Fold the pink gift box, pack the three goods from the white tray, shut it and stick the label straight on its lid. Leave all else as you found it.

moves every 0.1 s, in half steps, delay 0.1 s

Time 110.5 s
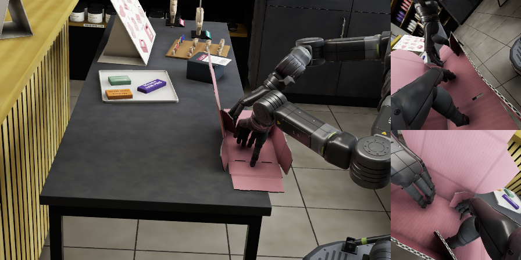C526 R559700674496597476400495497082t516499625i521596626m504596625r488597622l472597606e615663758 L558702634484599502506503400096t513513621i521398625m504394625r488393621l472397603e618661555

R496498542482498500500
R496498542484498500500t500502500m501499500e526508548 Lm500499500
R496496548486500498500t500497499i500502500m500501500
R494492554488500500500
R496494538492500500500m500501500
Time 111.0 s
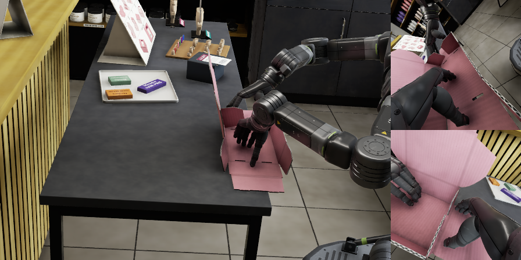C526 R559699686497592462400495497082t515499625i521596626m504596625r488597622l472597606e623666772 L558702634484599502506503400096t513513621i521398625m504394625r488393621l472397603e618661555

hold
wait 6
Lm500498499
hold
hold
Lm500501500
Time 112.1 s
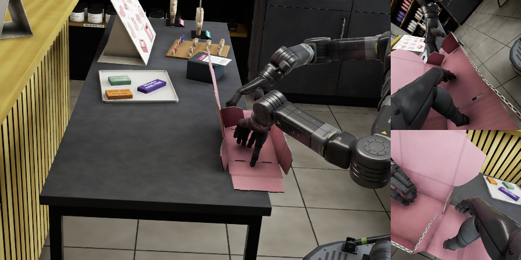C526 R559699689497592460400495497085t515497624i521597626m504597625r488597622l472597606e626667777 L558702634484599502506503400096t513513621i521398625m504392625r488393621l472397603e618661555

hold
Lm500501501
hold
Li503510502
hold
hold
Lm500501500
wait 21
Lt507496501
hold
hold
hold
hold
hold
hold
hold
hold
hold
hold
hold
Lm501501500
Lt506496501
hold
hold
hold
hold
Lm499500500
hold
hold
hold
hold
hold
R506486504488498500500t500497500i500503500m500503500r500503500l500502499
R514470506474494502500t500492499i500508499m500508500r500507500l500506497
R518460508466492504500t500492499i500508499m500509500r500507500l500507496
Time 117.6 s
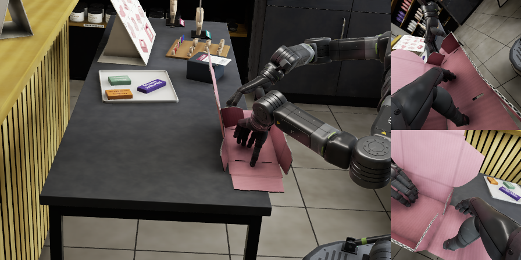C526 R560697689497589455400494496089t515495624i521599626m504598625r488599622l472598605e626667777 L558702634484599502506503400096t513513621i521398625m504394625r488393621l472397603e618661555

R518458504464492504500t500494499r500506500
R516456502464492504500l500502499
R512454500462492504500r500502500e530512526
R508454496462492504500e526510520
R504456492462492504500
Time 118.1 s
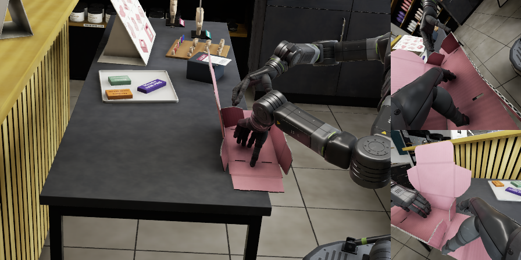C526 R564685688498571429401488492096t515488623i521604625m504606625r487607622l472604602e635671786 L558702634484599502506503400096t513513621i521398625m504394625r488393621l472397603e618661555

R494466480462492504500
R480478472462492504500
R470498466464492504500
R466514466466492504500
R476522468478496502500
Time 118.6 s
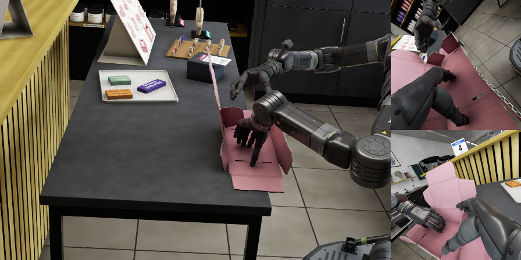C526 R561678681501544410402481489096t515488623i521604625m504606625r487607622l472605602e637677784 L558702634484599502506503400096t513513621i521398625m504394625r488393621l472397603e618661555

R490522474490500500500
R498520484
R498522494
R498514500
hold
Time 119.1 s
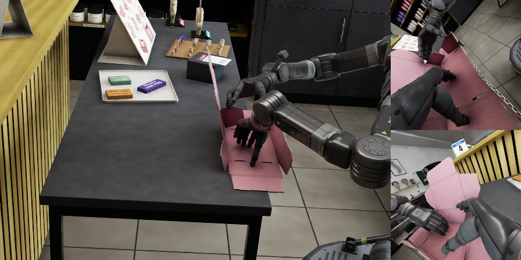C526 R559682676502537407403480490096t516488623i521604625m504606625r488607622l472605602e636683779 L558702634484599502506503400096t513513621i521398625m504394625r488393621l472397603e618661555

hold
Rt498500500
Rr498499500
Rt497500500
hold
Ri500499500m500499500r498498501
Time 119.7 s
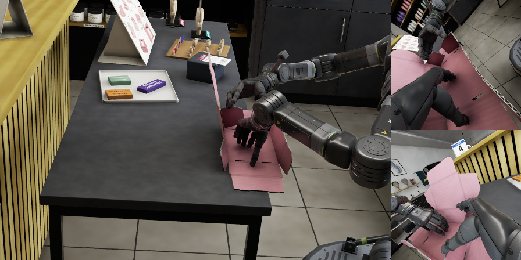C526 R559682676502537407403479490096t517488623i521604625m504606625r488608621l472605602e636683779 L558702634484599502506503400096t513513621i521398625m504394625r488393621l472397603e618661555

R498506500500500500500t498506501i500494501m500494500r499493501l500496502
Rt499511501i500489500m500488500r499487500l500491505
R498506500500500502500t499511501m500488500r499488500
R498506498t499506500i500495498m500489500r499488500l501494503
R500506496502500502500t499504500i500500499m500495500r499494500
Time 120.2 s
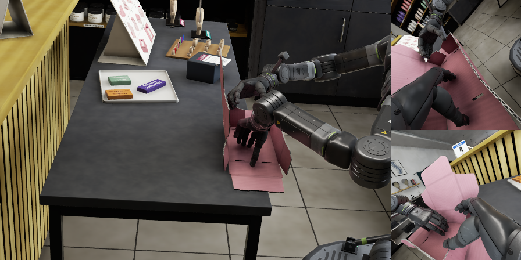C526 R559683676501537407403477490079t516499625i521592626m504594625r489596621l472596606e636683778 L558702634484599502506503400096t513513621i521398625m504394625r488393621l472397603e618661555

Rt499501500i500499500m500499500r499495500l500496502
R500504496500500502500t500519501i500490501m500496500l500497501
R500504496500500502500t501532498i500482500m500492500
R500506496500500502500t501531497i500483500
R500504496500500502500t499488499i500507499m500502500
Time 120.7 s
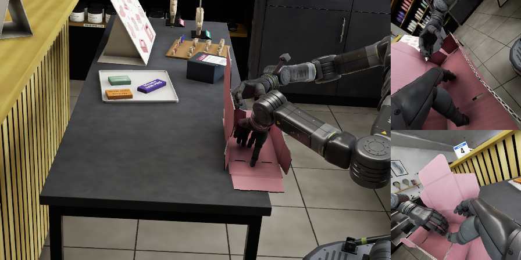C526 R560683675500538407404475490045t516522625i521579626m504586625r488591621l472592608e636684778 L558702634484599502506503400096t513513621i521398625m504394625r488393621l472397603e618661555

R500504496500500502500
R498502496500500502500t499476501r499499501
R498502498t500489499
Rt499494499i500501500m500501500
hold
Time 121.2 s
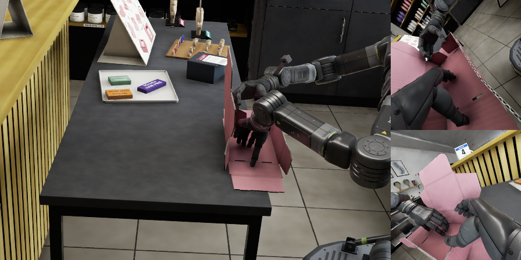C526 R560683674499538407404473490069t517505625i521589625m504589625r488590622l472592608e636685777 L558702634484599502506503400096t513513621i521398625m504394625r488393621l472397603e618661555

R498500500 L498500500500500500500
Rt497497500
Rr499500500 Li502509502
R502500502t497498500l501498501 Lt499500501
Rt497499500 Lt498500501i500504501
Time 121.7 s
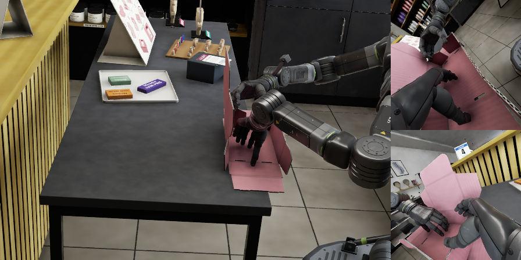C526 R559683674499538408404474490073t516502624i521590625m504590625r488590622l472592608e636685777 L558701634484599503506504400096t518510622i524405627m504394625r488393621l472397603e618661555

R502502502 Lt498499501
Rt497500499r499500499l500501500 Lt498498500i499502500
Lt498497500
R504500502500500502500t497500499 Li499501500
R508494504t497500500 Lt498497500i498501500
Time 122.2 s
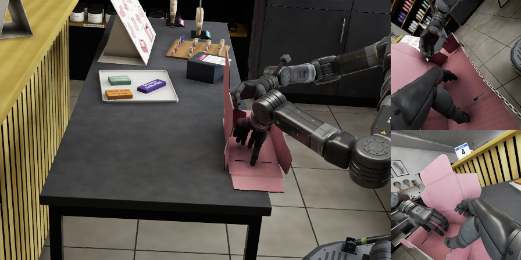C526 R559683674499538407404474490071t515503624i521590625m504590625r487590621l473591609e636685777 L558701634484599503506504400095t516510623i523405627m504394625r488393621l472397603e618661555

R508484506500500502500 Lt498498500i498501500
R504474510500500502500r501500500l500502499
R502474510t501500500l500501500 Li498501500
Rt502501500
hold
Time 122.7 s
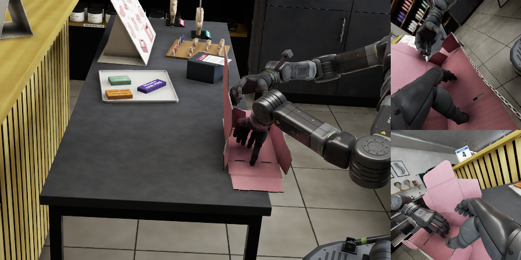C526 R560679676499538408404472490072t513503624i521590625m504590625r487591621l473591609e637684779 L558701634484599502506503400095t515509623i521404626m504394625r488393621l472397603e618661555

hold
Rt501500500 Lt500499500
hold
Li499502500
R504498502
Lt501499500
Li500502501
Li500503501
hold
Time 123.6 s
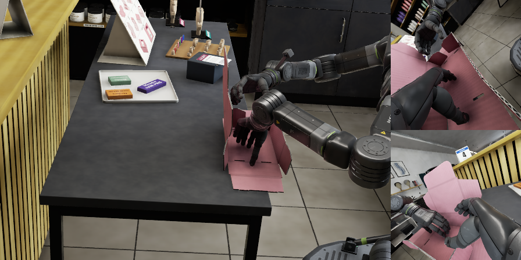C526 R561679676499538408404472490071t515504624i521590625m504590625r488591621l473592608e637684779 L558701634484599502506503400095t515509622i520404626m504394625r488393621l472397603e618661555

hold
hold
Li500502500
hold
Li500501500
hold
Lt501499501i500502501
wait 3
Li501500500
Li501499500
Lt501499500i501499499
Li500498499
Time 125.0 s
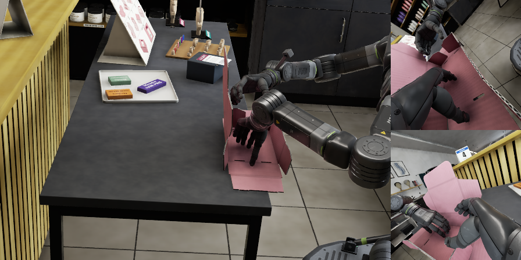C526 R560679676499538408404472490071t515504624i521590625m504590625r488591621l473592608e637684779 L558701634484599502506503400094t515509623i521405627m504394625r488393621l472397603e618661555

Li500497499
hold
Lt501500500
hold
Li500501500
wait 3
L502504500i500501501
Li500502501
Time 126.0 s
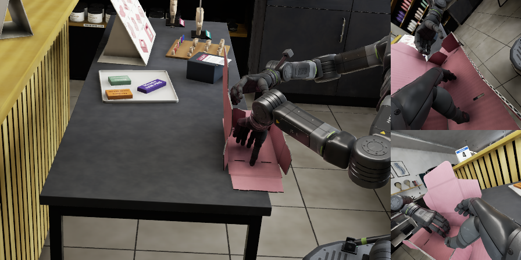C526 R560679676499538408404472490071t515504624i521590625m504590625r488591621l473592608e637684779 L558701634484599501506502400096t515509623i521402626m504394625r488393621l472397603e618661555

hold
L502506500
L502514500i500501500
L502524500i500500499
L502526498
L502526498i500499500
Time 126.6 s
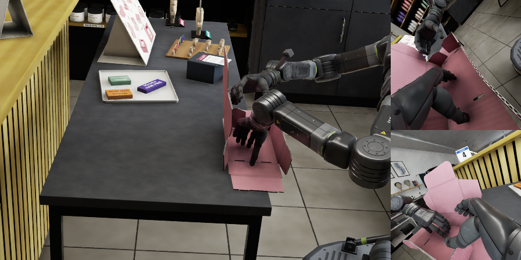C526 R561679676499538408405472490071t515504624i521590625m504590625r488591621l473592608e637683779 L558701635483599502506503400096t515509623i521403626m504394625r488393621l472397603e618661555

Lt502499500
Lt503499500i501501501
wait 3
Li502500500
L500528498t504499500
L500530500
L500532500i502499499
Li501499500
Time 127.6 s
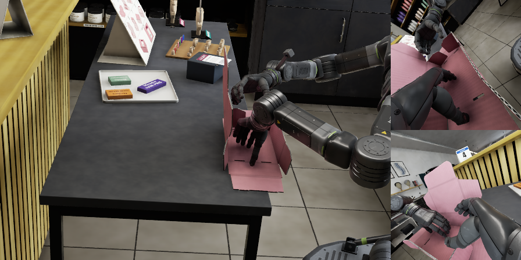C526 R561679676499538408405472490071t515504624i521590625m504590625r488591621l473592608e637684779 L558701634483599502506503400096t515509622i521402626m504394625r488393621l472397603e618661555

L500534498
hold
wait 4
Li501498499
hold
Li502497499
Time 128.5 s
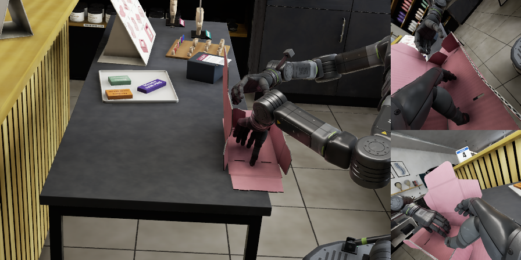C526 R561679676499538408405472490071t515504624i521590625m504590625r488591621l473592608e637684779 L558701634483599502506503400096t515509622i521402626m504394625r488393621l472397603e618661555

hold
Li501498500
Li501499500
hold
Li501500500
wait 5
Li501501500
hold
hold
Li501502501
hold
Li501503501
hold
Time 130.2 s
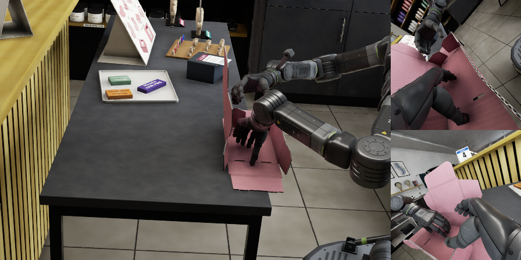C526 R561678676499538408405472490071t515504624i521590625m504590625r488591621l473592608e637684779 L558701635483599502506503400096t515510622i521402626m504394625r488393621l472397603e618661555

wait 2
Li501502500
hold
R498500502t500499500i500501500l500501500
R518492514504494506500t500494500i500506500m500506500r500506501l500505498
R544482530510486516500t500488500i500512500m500512500r500512501l499509496 Li500503501
R564482547514480524500t500485499i500514499m500515500r500512500l500508496 Li500504501
R573492557516478526500m500511500r500509500l500508496
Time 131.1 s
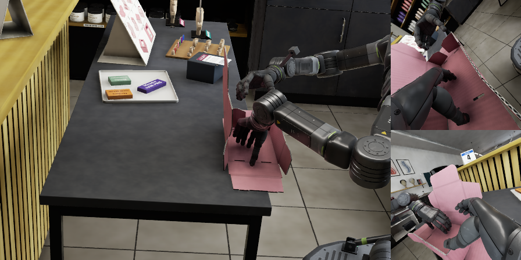C526 R567676680501542409408466483088t515495624i521599625m504598626r487599622l472598606e639681783 L558701635483599502506503400096t515510622i521402626m504394625r488393621l472397603e618662555

R571508563516476526500r500506500 Li501504501
R567520565516476528500l499505497 Li501505501
R561532569516474528500i500501500
R555540572518474528500 L500536498
R545548572518474528500 Li501505501
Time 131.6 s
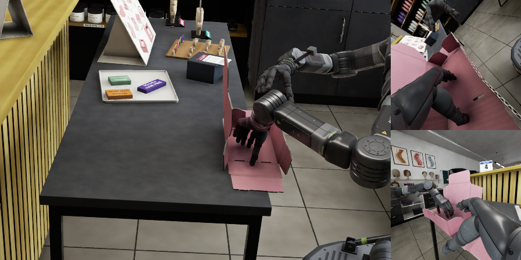C526 R585680697506556417424449460096t515488623i521606624m504606625r487607622l472602604e656684794 L558701635483599502506503400096t515510622i520403626m504394625r488393621l472397603e618662555

R539556572516476528500
R531562572516476526500 Li501505501
R525566572516476526500e534508506
R515570570518476526500
R505572568518476526500 Li501506501
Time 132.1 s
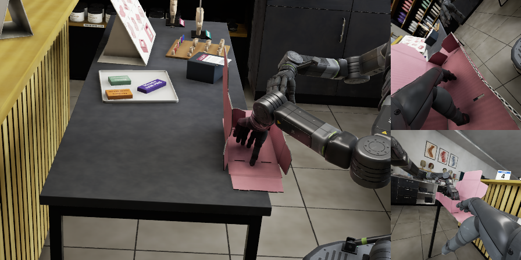C526 R594696716506569428449440438096t515488623i521606624m504606625r487607622l472601604e669689796 L558701635483599502506503400096t515510622i520403626m504394625r488393621l472397603e618662555

R493574564518476526500
R481574560518476528500 Lt504498501
R460570548518476528500
R438560535518476526500
R426540513516478524500
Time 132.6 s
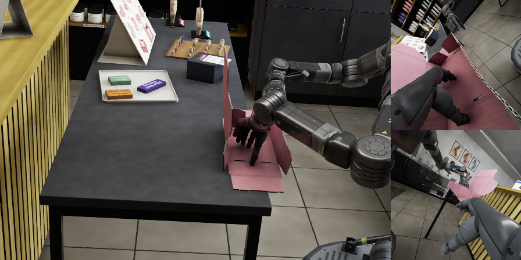C526 R589714732502580440478442422096t515488623i521606624m504606625r487607622l472601604e667692794 L558701635483598503506504400096t515511622i520404626m504394625r488393621l472397603e618662555

R424522495514480522500
R446508482510488516500e442486475
R474500478e474490490
R494478484
R498454488 Li501505501
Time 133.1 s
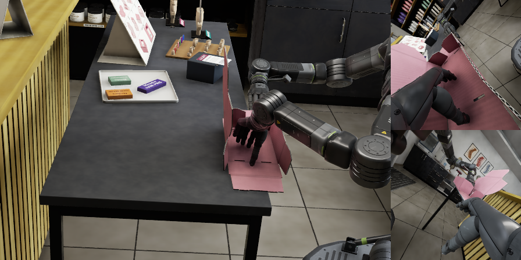C526 R577718730497585447495447416096t515488623i521606624m504606626r487607622l472601604e651690786 L558701635483599502506503400096t515511622i521404626m504394625r488393621l472397603e618661555

R494436490
R490436486
R490456488
R492482492
R496498498 Li502505501
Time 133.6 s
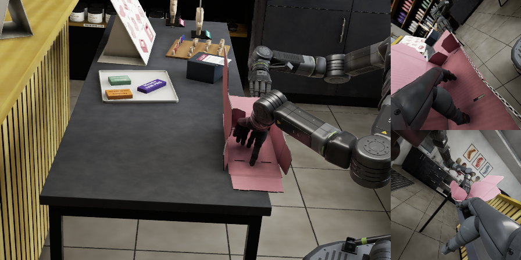C526 R576705727497585447495447415096t515488623i521606624m504605626r487607622l472601604e649686788 L558701635483599502506503400096t515511622i521404626m504394625r488393621l472397603e618662555

Rm500502499
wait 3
R494502498
R492502496m500502500 Li501505501
hold
hold
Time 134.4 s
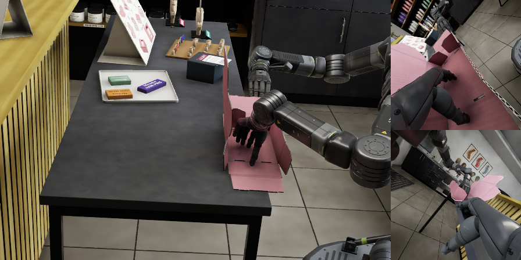C526 R575705727497585447495447416096t515488623i521606624m504606625r487607622l472601604e649686787 L558701635483599502506503400096t515511622i521404626m504394625r488393621l472397603e618662555

R498500498
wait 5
Rm500500499
hold
hold
Rm500501500
hold
hold
hold
hold
Rm500502500
hold
hold
Rm500501500 Li500505501
hold
hold
hold
Li501505501
hold
R494502494t500504501i500496501m500495500r500495500l500495502
R486502480t500510501i500490501m500490500r500490500l500491504
R482504462t500512501i500488501m500488500r500489500l500488505 L500536496
